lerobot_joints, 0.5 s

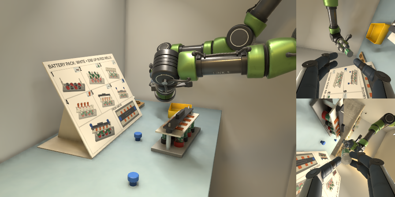R joints 32 24 58 50 -87 -144, 569 -289 179, 2 99 -15, -55 14 82, 17, tips 0 -17 145, 12 17 146, -12 15 147. L joints -19 24 57 49 -75 -81, 564 -174 191, -3 -100 -3, -9 4 -100, 38, tips 0 28 145, 12 -27 147, -12 -27 147. Torso joints 840. Base. Camera 643 675 348, -3 -97 -25, -100 2 4
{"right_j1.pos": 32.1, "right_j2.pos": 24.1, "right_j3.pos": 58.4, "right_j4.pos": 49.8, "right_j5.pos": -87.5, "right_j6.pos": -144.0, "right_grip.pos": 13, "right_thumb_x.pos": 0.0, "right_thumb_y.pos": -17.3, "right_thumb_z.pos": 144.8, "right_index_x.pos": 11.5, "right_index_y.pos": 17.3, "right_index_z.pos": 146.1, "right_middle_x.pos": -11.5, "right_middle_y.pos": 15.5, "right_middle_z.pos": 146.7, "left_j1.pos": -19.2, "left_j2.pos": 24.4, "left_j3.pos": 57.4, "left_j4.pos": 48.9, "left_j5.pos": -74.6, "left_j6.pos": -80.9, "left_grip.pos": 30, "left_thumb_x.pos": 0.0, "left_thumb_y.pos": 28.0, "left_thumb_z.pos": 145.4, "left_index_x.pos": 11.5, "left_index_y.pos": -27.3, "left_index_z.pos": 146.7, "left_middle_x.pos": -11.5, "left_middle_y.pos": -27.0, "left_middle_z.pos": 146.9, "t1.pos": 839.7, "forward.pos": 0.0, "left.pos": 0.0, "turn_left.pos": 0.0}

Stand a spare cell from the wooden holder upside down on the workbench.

{"right_j1.pos": 30.3, "right_j2.pos": 21.8, "right_j3.pos": 56.9, "right_j4.pos": 58.1, "right_j5.pos": -88.2, "right_j6.pos": -140.4, "right_grip.pos": 1, "right_thumb_x.pos": 0.0, "right_thumb_y.pos": -9.1, "right_thumb_z.pos": 141.8, "right_index_x.pos": 11.5, "right_index_y.pos": 10.8, "right_index_z.pos": 143.8, "right_middle_x.pos": -11.5, "right_middle_y.pos": 8.1, "right_middle_z.pos": 144.0, "left_j1.pos": -19.3, "left_j2.pos": 24.5, "left_j3.pos": 57.3, "left_j4.pos": 48.9, "left_j5.pos": -74.6, "left_j6.pos": -80.9, "left_grip.pos": 30, "left_thumb_x.pos": 0.0, "left_thumb_y.pos": 28.1, "left_thumb_z.pos": 145.4, "left_index_x.pos": 11.5, "left_index_y.pos": -27.3, "left_index_z.pos": 146.7, "left_middle_x.pos": -11.5, "left_middle_y.pos": -27.0, "left_middle_z.pos": 146.9, "t1.pos": 839.7, "forward.pos": 0.1, "left.pos": 0.0, "turn_left.pos": 0.0}
